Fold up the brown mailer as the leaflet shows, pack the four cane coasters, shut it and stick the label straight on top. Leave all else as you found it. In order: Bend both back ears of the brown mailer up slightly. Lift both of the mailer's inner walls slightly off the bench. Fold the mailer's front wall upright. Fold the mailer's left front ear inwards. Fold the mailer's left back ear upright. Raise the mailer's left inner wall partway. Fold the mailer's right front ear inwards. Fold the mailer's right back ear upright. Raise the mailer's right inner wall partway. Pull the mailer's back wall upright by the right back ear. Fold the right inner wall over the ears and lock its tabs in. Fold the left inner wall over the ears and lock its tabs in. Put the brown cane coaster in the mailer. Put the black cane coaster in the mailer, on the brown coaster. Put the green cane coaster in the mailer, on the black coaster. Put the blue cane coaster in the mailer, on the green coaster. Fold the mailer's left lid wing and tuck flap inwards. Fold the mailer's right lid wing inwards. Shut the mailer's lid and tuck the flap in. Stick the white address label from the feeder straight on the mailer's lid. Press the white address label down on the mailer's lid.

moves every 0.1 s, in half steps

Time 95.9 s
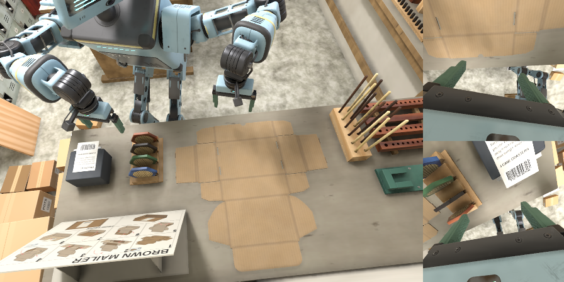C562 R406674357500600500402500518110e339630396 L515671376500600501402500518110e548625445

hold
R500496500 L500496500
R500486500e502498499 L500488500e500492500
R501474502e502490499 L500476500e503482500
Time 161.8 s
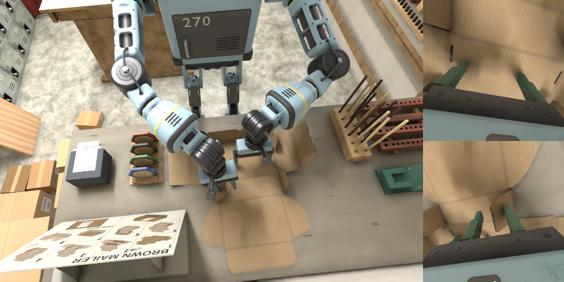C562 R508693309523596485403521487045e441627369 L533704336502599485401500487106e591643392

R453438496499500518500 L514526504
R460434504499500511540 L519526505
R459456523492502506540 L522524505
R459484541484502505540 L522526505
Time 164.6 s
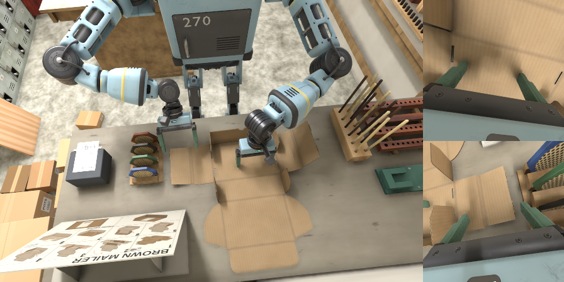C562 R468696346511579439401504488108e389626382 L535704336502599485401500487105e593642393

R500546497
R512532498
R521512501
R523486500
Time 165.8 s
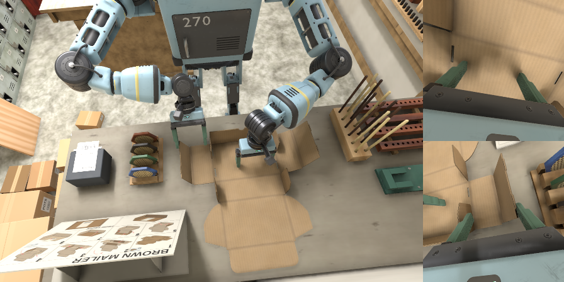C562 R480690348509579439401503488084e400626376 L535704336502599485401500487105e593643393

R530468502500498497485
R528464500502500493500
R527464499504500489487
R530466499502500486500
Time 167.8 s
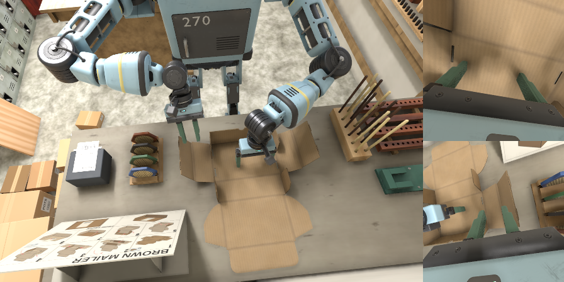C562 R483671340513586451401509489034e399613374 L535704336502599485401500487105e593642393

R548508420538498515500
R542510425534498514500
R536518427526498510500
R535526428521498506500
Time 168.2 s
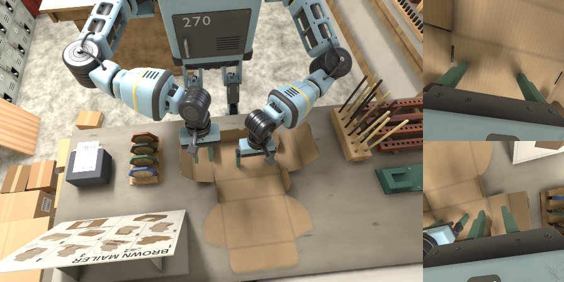C562 R493673323504596474401501488034e419611368 L535704336502599485401500487105e593642393

R531534434517498505500
R526534440513500503500
R522534444510500502500
R520536445507500502500
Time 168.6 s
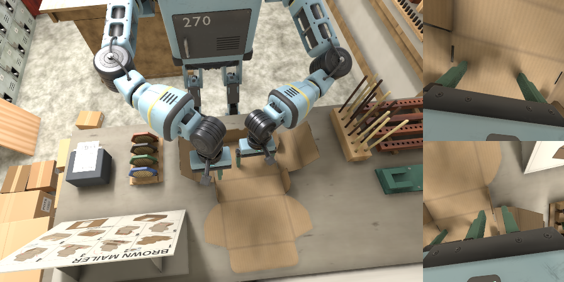C562 R499679311502599484401500487034e438615367 L535704336502599485401500487105e593642393

R516528459506502501500
hold
hold
hold
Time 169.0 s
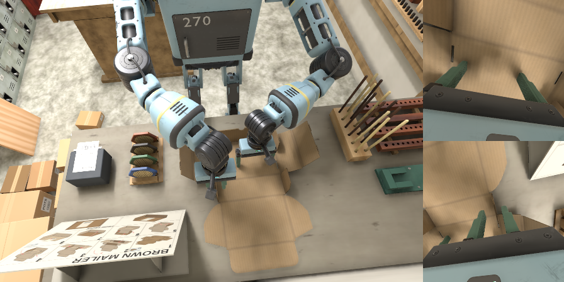C562 R501682306502599487401500488034e447617368 L535704336502599485401500487105e593642393

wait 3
R500504497
hold
hold
R500508497500500500494
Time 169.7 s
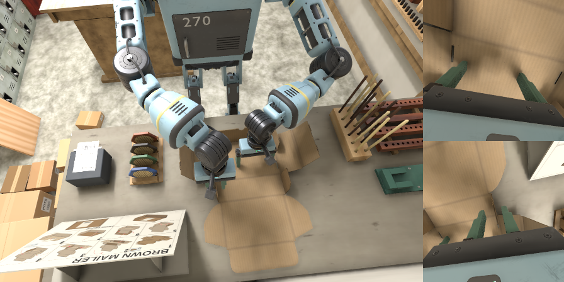C562 R501682306502599486401500488034e447617368 L535704336502599485401500487105e593642393

R499526496
R498544494
R501554494500498500500
R501552494
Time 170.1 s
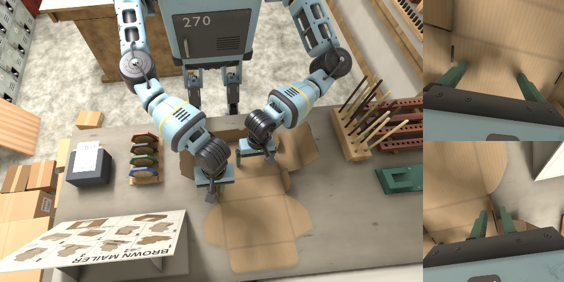C562 R501691306502599486401500487028e448621369 L535704336502599485401500487105e593642393

R501534494
hold
hold
R500502497500500500493
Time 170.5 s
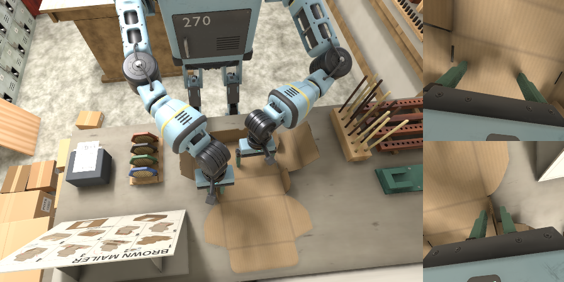C562 R501694306502599486401500487028e450623370 L535704336502599485401500487105e593642393

hold
R500502497500500500493
hold
R500502497501500502494
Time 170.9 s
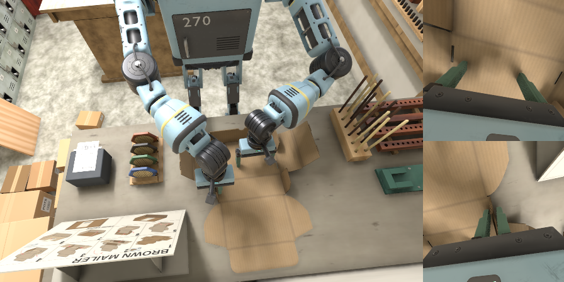C562 R500694306502599486401500487008e449623370 L535704336502599485401500487105e593642393

hold
R500504497500500500497
R500504497
R493504495
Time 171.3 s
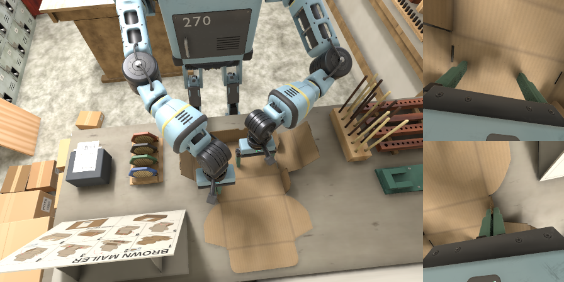C562 R501693306502599486401501487002e450623370 L535704336502599485401500487105e592642393

hold
R493504495501500502497
hold
hold
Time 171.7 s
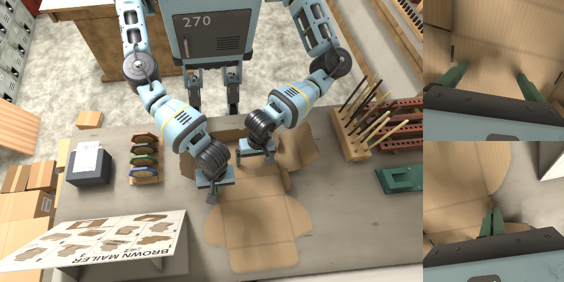C562 R501693306503599486401502487002e450623370 L535704336502599485401500487105e592642393

R495496507497500503500
R495488519493500503500
R492484535494500502500
R494482546497498503500
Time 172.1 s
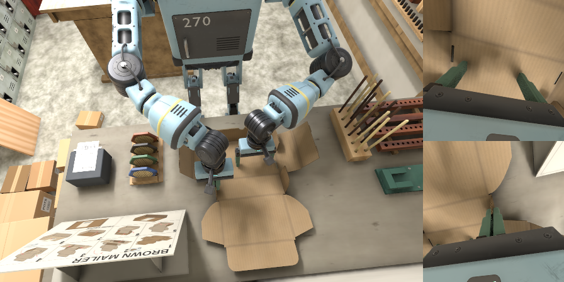C562 R500692310503598478401500489003e440622368 L534704336501599486401500489106e593642393

R496486552498498501500
R497492554498496501500
R498502555500494500500
R498512558500494500500
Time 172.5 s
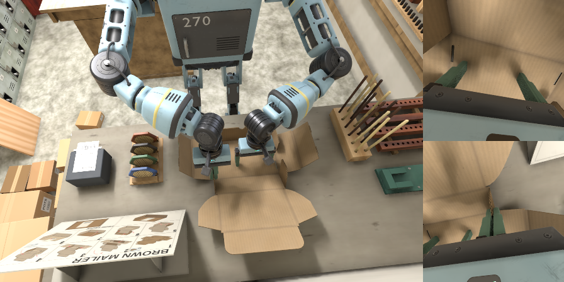C562 R499690319504596471401501490003e430620368 L534704337501599486401500490106e592642393

R500522557500494503500
R499532552503496503500
R499540547503496503500
R499546540503494503500
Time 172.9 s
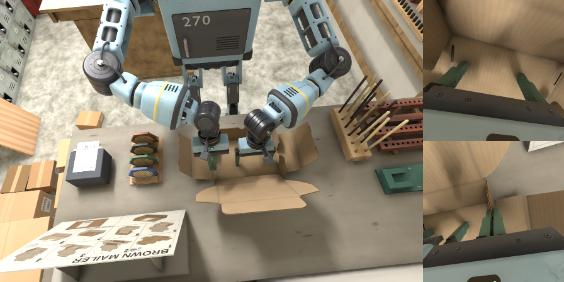C562 R498691327505593464401501490003e425620368 L534704337501599485401500490106e592642393

R500548531505494503500
R499550521507496502500
R501554504
R501560489508496504500 L510528500502490499500
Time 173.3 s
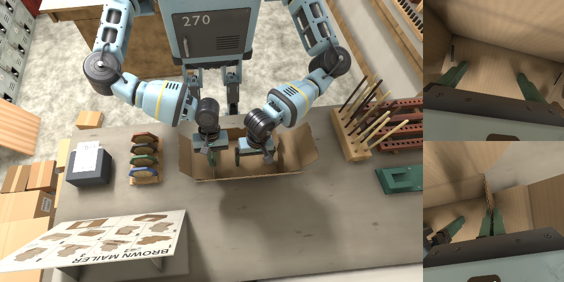C562 R498695331505593464401501489003e424622369 L534704337502599484401500489106e592642393

R502566480 L513488507501478502500e517492502
R499562480 L515444516504466505500e528478500
R496552488 L516406513501454507500e531468500
R493546501 L518404519501446507500
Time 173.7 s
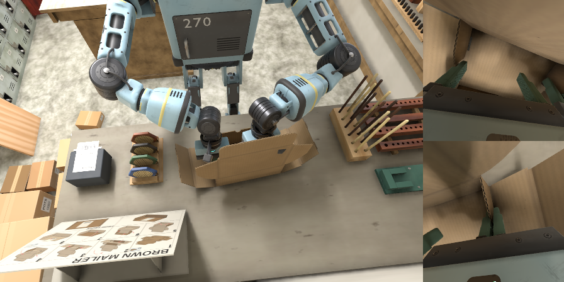C562 R499701328505593463401501487003e425626369 L537691340502599486407496462106e597639393

R493540503 L525428521501440507500
L531452519502436509500
L532470518503436510500
L531476516503436507500
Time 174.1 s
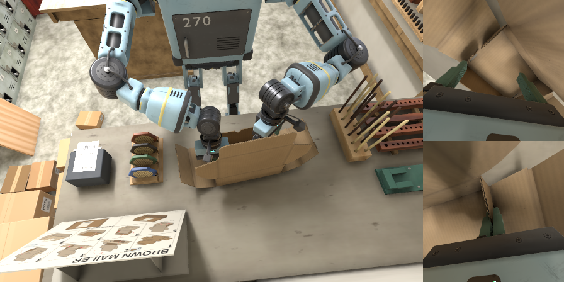C562 R499701328505593463401501487002e426626369 L544680345502599488435492424106e603637396

L531484513505436506500e520500515
L532492510506436508500e520500515
L535504505508436507500
L532518502509436505500
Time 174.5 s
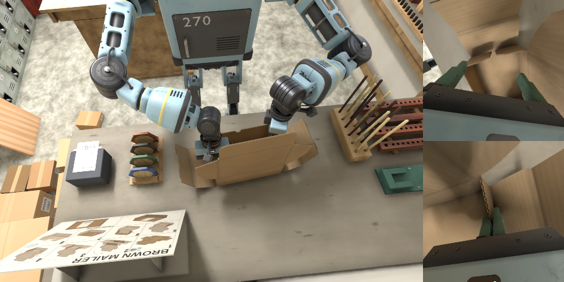C562 R499701328505593463401501487002e426626369 L551679348502600493478494403106e607638399

L533526496511436504500
L531530493512440506500
L521522494508462504500
hold
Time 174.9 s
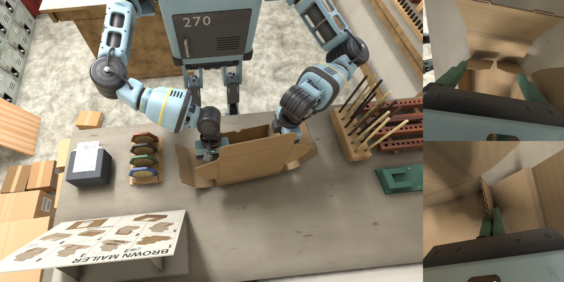C562 R499701328505593463401501487002e426626369 L556683348500600500513500401106e608642402

hold
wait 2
L499504496
L499504493
L499504493
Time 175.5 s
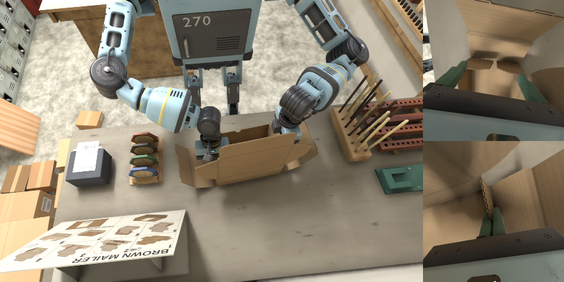C562 R499701328505593463401501487002e426626369 L556683348500600500513500401106e608642402

hold
hold
L494514502500488500500
L488526507500480500497
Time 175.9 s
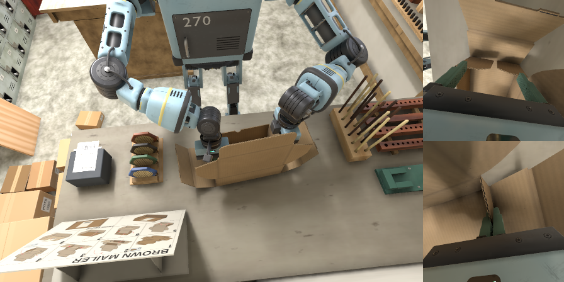C562 R499701328505593463401501487002e426626369 L555685348500600500518500402106e607642402

L491528505500486500500
L497522497502494499492
L502524493
L502528490500500500490
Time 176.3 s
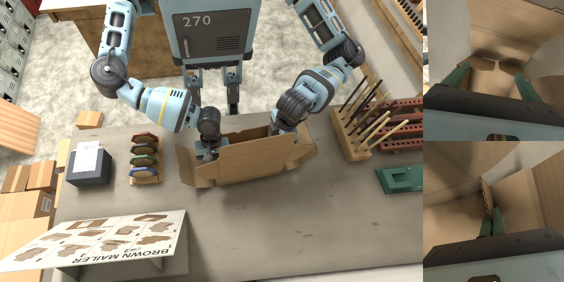C562 R499701328505593463401501487002e426626369 L554686349500600502522502403090e606644402

L502530486
L505532478
L506534479
R494540505507500502514
